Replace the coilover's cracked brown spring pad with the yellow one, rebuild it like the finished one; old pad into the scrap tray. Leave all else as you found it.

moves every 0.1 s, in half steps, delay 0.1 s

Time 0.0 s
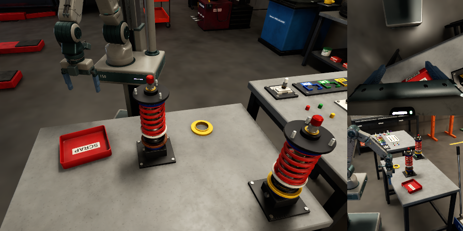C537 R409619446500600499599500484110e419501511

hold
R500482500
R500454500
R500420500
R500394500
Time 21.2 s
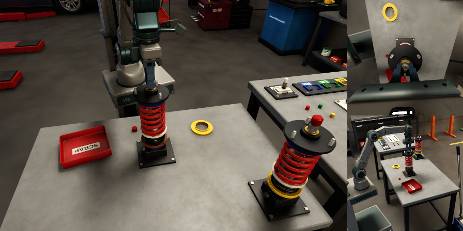C537 R484581391500600500539500408018e461526476

R499500502502378501500
R499500502502376501500
R499500502503376499500
R499500502503376499500
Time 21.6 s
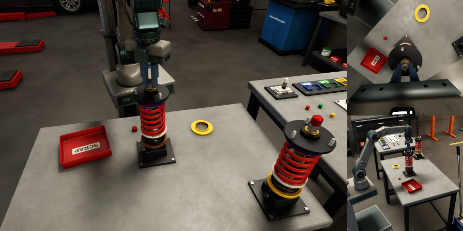C537 R484581391500600499596500471018e458526476

R499500502502376501500
R499500502502376501500
R499500502502378501500
R499500502502378501500
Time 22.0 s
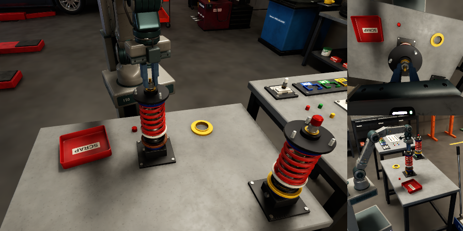C537 R484581391500600499584500555018e455526475

R497500501502376501500
R497500501502376501500
R497500501502376501500
R497500501502376501500
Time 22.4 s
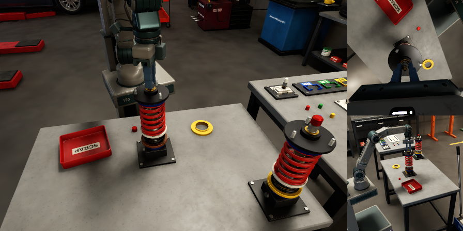C537 R484581391500600499512501599018e452526474

R497500501502376501500
R499500502502378501500
R498500499502378501500
R498502499502376501500
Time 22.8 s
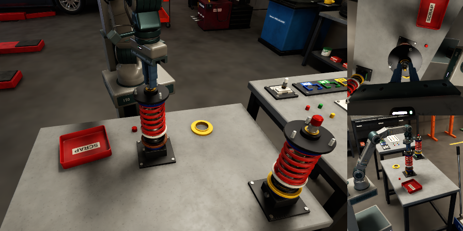C537 R484581391500600499432501573018e448526472

R498502499502376501500
R500502500502384501500
R500502500502426501500
R500502500500470500513
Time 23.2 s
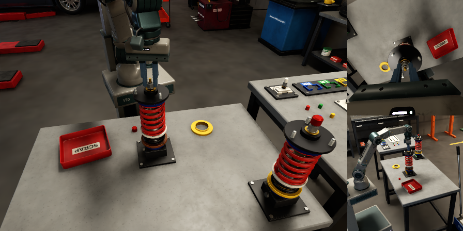C537 R484581391500600500400500499018e445527470

R500502500500496500500
R500502500500512500500
R500500500500552500500
R500498500499594502500
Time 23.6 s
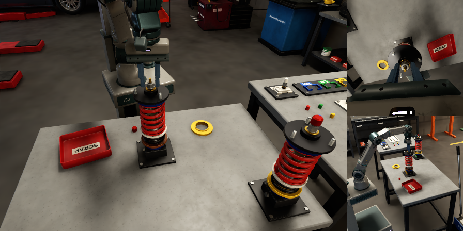C537 R484581391500600500400500500031e445527470

R500498500499618502500
R500500500500622500500
R500500500498624499500
R500500500499624502500
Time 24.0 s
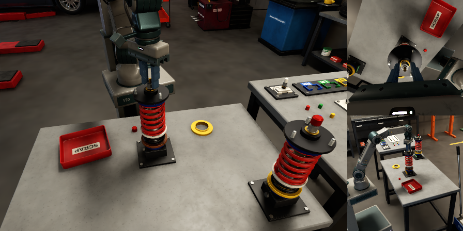C537 R484581391500600500432500573031e448527472

R502500501499622502500
R500500500500622500500e509498503
R498498499498624499500
R498498499498624499500
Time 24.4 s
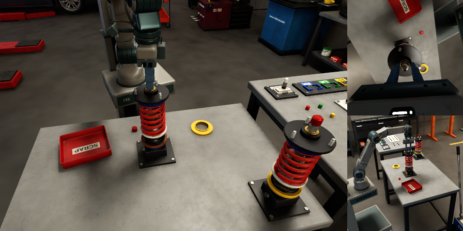C537 R484581391500600500512500599031e451526473

R502500501500622500500
R500500500499622502500
R498500499499622502500
R500500500500624500500
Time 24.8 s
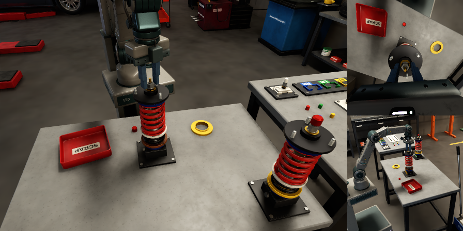C537 R484581391500600500583500555031e454526474

R500500500500624500500
R500500500500622500500
R500500500497622501500
R499500502497622501500
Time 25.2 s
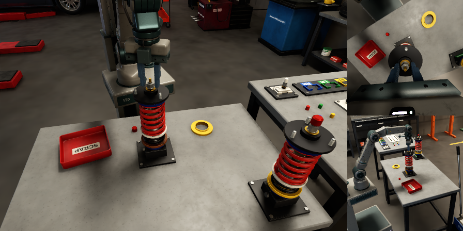C537 R484581391500600500596500472031e457526475

R500500500500624500500
R500500500500624500500
R500500500500624500500
R500500500500622500500
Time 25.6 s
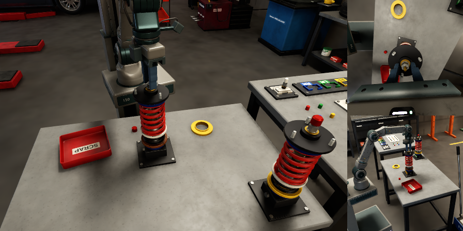C537 R484581391500600500540500408031e461526476

R500500500500622500500
R500500500499614502500
R500498500499574502500
R500498500498530499469
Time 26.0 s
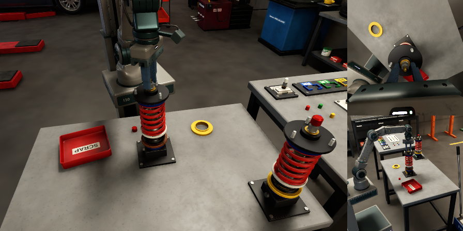C537 R484581391500600501461500408031e464526477

R498500499498506499500
hold
hold
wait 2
R498500499500452500500
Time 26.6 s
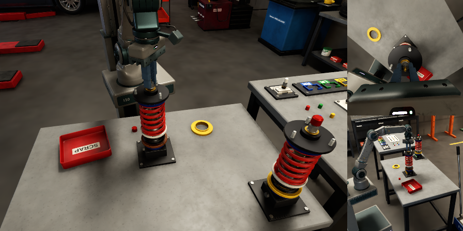C537 R484581391500600500455500411018e464526477

R498500499500402500500
R498500499500378500500
R499500502502376501500
R499500502502376501500
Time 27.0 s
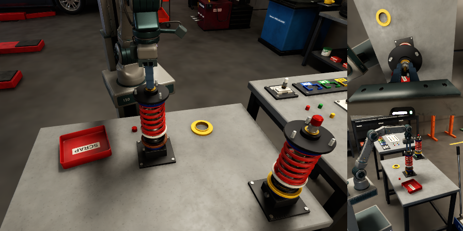C537 R484581391500600500518500402018e462526477

R499500502502376501500
R499500502502378501500
R499500502502378501500
R499500502502376501500
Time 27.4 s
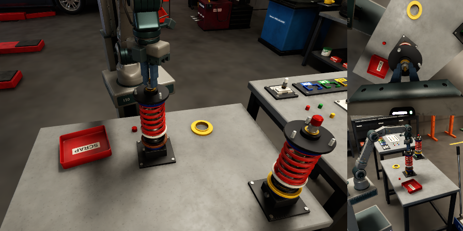C537 R484581391500600499587500451018e459525476

R499500502502376501500
R499500502502376501500
R499500502502376501500
R499500502502376501500e479504488
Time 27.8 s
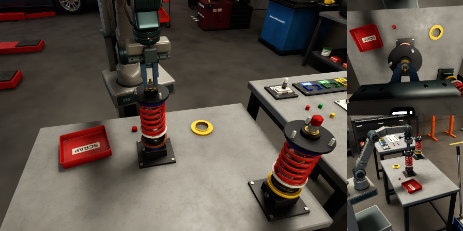C537 R484581391500600499594500535018e456525475

R499500502502376501500
R499500502502376501500
R499500502502378501500
R499500502502378501500
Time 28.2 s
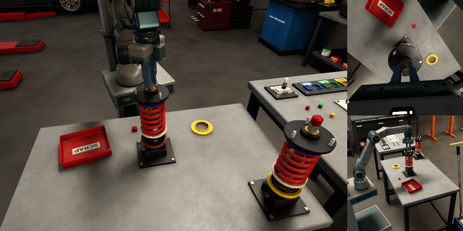C537 R484581391500600499533501594018e452526474

R499500502502376501500
R499500502502376501500
R500500500502376501500
R500500500502376501500
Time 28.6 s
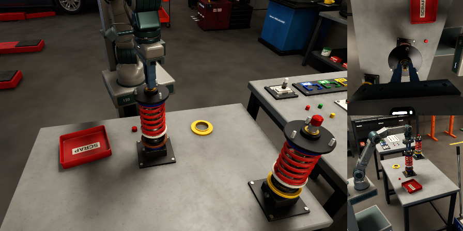C537 R484581391500600499449501586018e449526472

R500500500502376501500
R500500500502378501500
R500500500502386501500
R500500500502424501500
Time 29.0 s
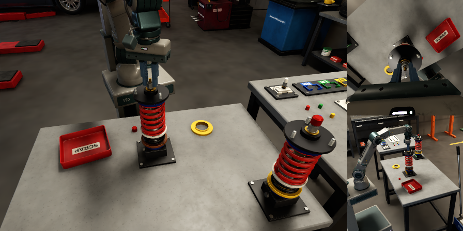C537 R484581391500600500401500517018e446527471

R500500500500468500513
R500500500500496500500
R500500500500512500500
R500500500500552500500
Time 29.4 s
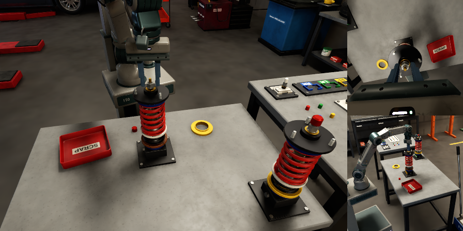C537 R484581391500600500400500495031e444528470

R500500500500594500500
R500500500499618502500
R500500500499624502500
R499500502500624500500
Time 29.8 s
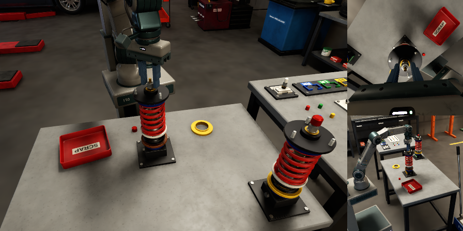C537 R484581391500600500418500557031e447527471

R499500502498622499500
R500500500497622501500
R500498500499624502500
R500498500500624500500
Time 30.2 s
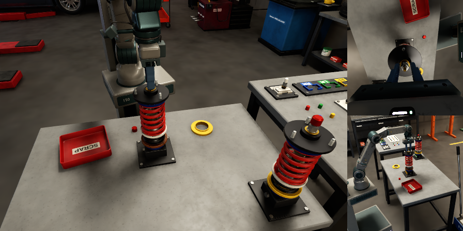C537 R484581391500600500490500600031e450526473

R498500499500622500500
R500500500498622499500
R500500500500622500500
R500500500500624500500
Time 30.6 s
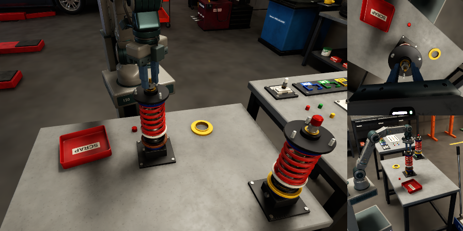C537 R484581391500600500570500572031e454526474

R500500500499624502500
R500500500499622502500
R500500500500622500500
R498500499500624500500
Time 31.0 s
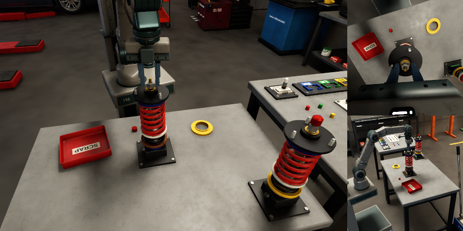C537 R484581391500600500600500493031e457526475

R500500500500624500500
R500500500497622501500
R500500500497622501500
R500500500500622500500
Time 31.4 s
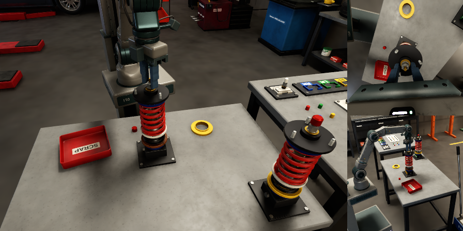C537 R484581391500600500559500419031e460526476

R500500500500624500500e508500501
R498500499500624500500
R500498500499614502500
R500498500500574500500
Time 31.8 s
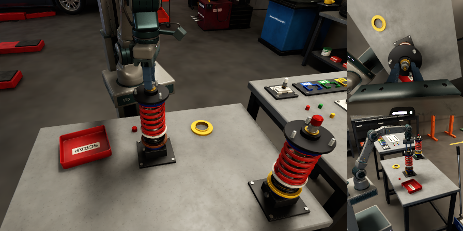C537 R484581391500600500476500403031e462526477

R500500500500530500469
R497500501
hold
hold
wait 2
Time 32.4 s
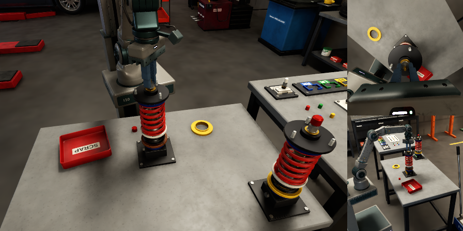C537 R484581391500600500455500411018e464526477

R500500500500452500500
R500500500500404500500
R500500500500378500500
R500500500500376500500
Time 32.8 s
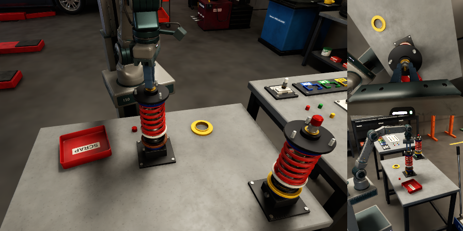C537 R484581391500600500496500400018e463526477

R500500500501376498500
R499500502501378498500
R499500502500376500500
R499500502502376501500
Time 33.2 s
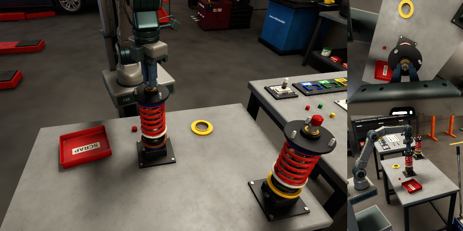C537 R484581391500600499574500433018e459525476

R499500502502376501500
R499500502502378501500
R499500502502376501500
R499500502502376501500
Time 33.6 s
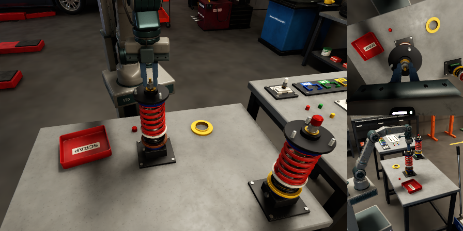C537 R484581391500600499599500514018e456525475

R499500502502376501500
R499500502502378501500
R497500501502378501500
R497500501502376501500
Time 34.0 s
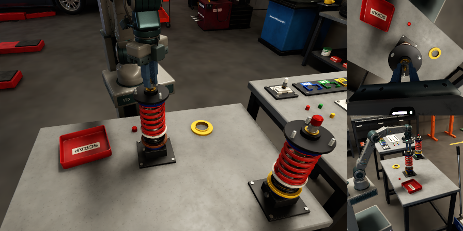C537 R484580391500600499553500585018e453526474

R497500501502376501500
R497500501502376501500
R497500501502376501500
R497500501502378501500
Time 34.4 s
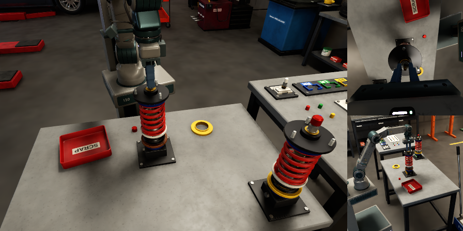C537 R484580391500600500469501595018e450526473

R498500499502378501500
R498500499502376501500
R498500499502376501500e477508486
R498500499502384501500
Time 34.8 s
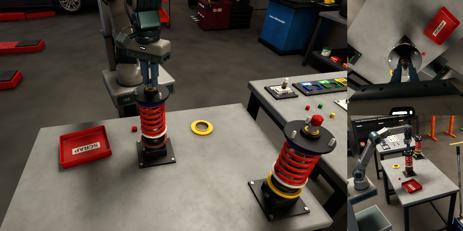C537 R484580391500600500407500537018e447527471

R498500499500426500500
R498500499500470500513
R500500500500496500500
R500500500500512500500
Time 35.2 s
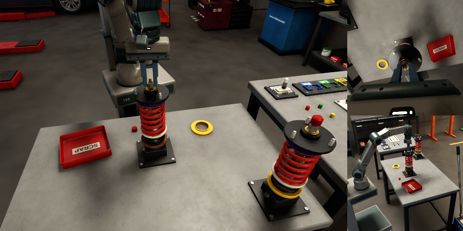C537 R484580391500600500400500494030e444527470

R502500501500552500500
R502500501499594502500
R500500500499618502500
R500500500500622500500
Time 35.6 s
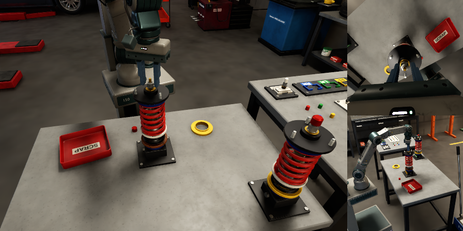C537 R484580391500600500407500538031e446527470

R500498500498624499500
R500500500497624501500
R500500500499624502500
R500500500500622500500
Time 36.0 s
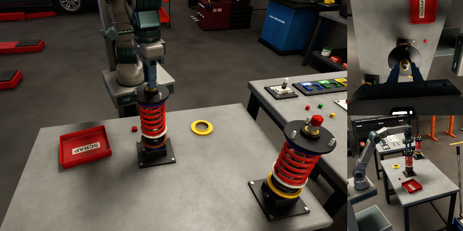C537 R484580391500600500469500595031e449526472

R500500500500622500500
R500498500500622500500
R500500500500624500500
R498500499497624501500
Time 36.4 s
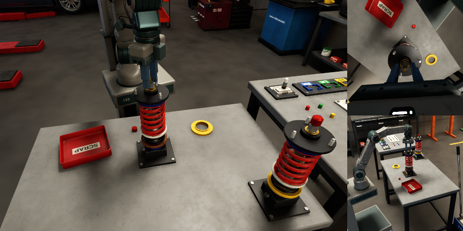C537 R484580391500600500553500585031e453526473

R500500500499622502500
R500500500500622500500
R500500500500622500500
R499500502499624502500
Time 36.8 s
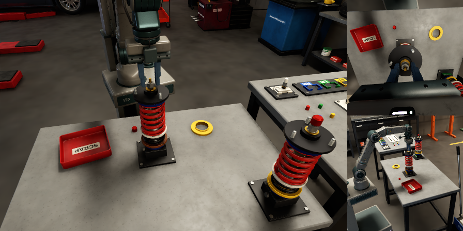C537 R484581391500600500599500515031e456526475

R500500500499624502500
R499500497498622499500
R498500499498622499500
R499498502500624500500
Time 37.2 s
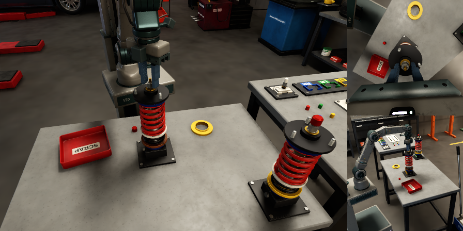C537 R484580391500600500575500434031e459526476

R500500500500624500500
R500500500499622502500
R500500500499622502500
R502500501500614500500
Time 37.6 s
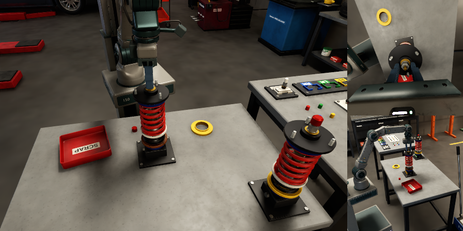C537 R484580391500600500498500400031e462526477

R500500500498574499500
R498500499500530500469
R498500499500506500500
hold
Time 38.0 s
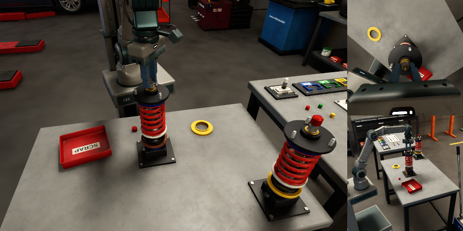C537 R484580391500600500455500411019e465526477

R500500500
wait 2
R500500500500454500500
R500500500500408500500
R500500500500384500500
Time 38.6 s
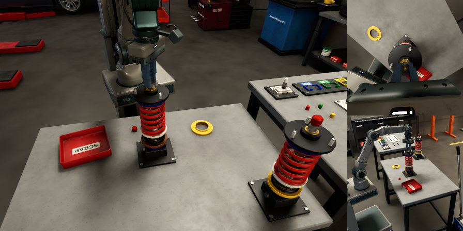C537 R484580391500600500465500406018e464526477

R500500500500384500500
R500500500500384500500
R500500500502384501500
R499500502503382499500
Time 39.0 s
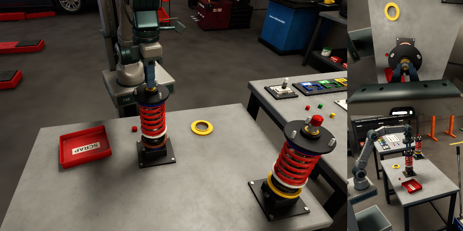C537 R484580391500600500544500410018e461526476

R499500502503382499500
R499500502502384501500
R499500502502384501500e479502493
R499500502503384499500
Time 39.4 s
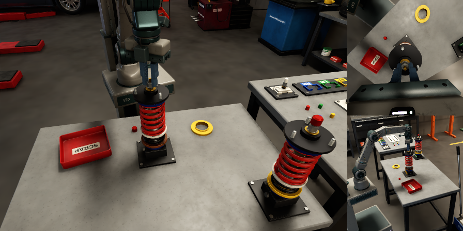C537 R484580391500600499596500472018e458526476

R499500504502384501500
R499500504502384501500
R499500504502382501500
R499500504502382501500
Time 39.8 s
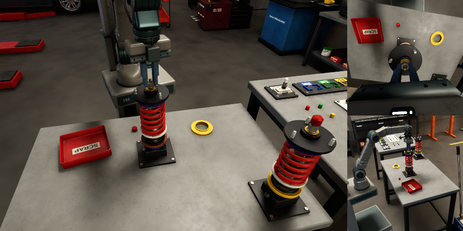C537 R484580391500600499586500551018e454526475

R497500503502384501500
R497500501502384501500
R497500501502384501500
R497500501502384501500
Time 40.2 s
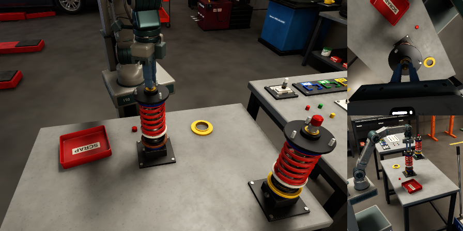C537 R484580391501600499521501598018e452526473

R497500501502382501500
R497500501502382501500
R498500499501390503500
R496496499501430503500
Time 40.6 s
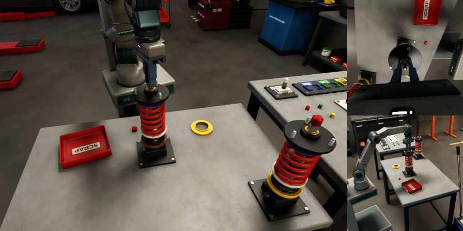C537 R484580391501600500442501581018e448526472

R498494499502472501500
R500494500
R498498499
hold
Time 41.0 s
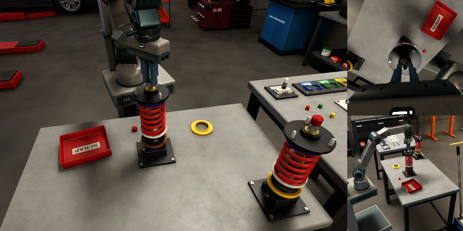C537 R484579391500600501419500559018e448527471

R500498500
hold
hold
R500472500
R500446506
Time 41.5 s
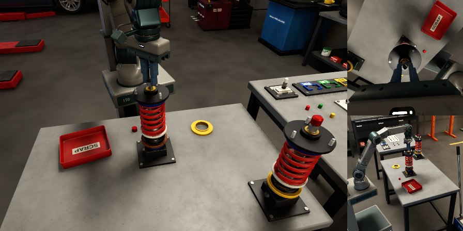C537 R484579391500600501420500559018e448527471

R494452542498502499500
R490482583500504500500
R488520608500506500500
R493554607500506500500
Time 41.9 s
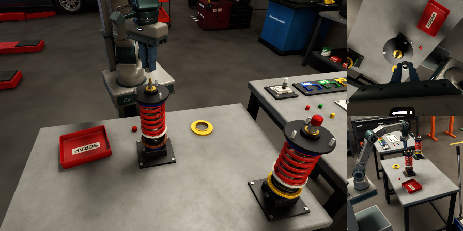C537 R483572402500600500421500561018e447522479

R498584592502506501500
R501598577502506501500
R506612555
R509620541500504500500
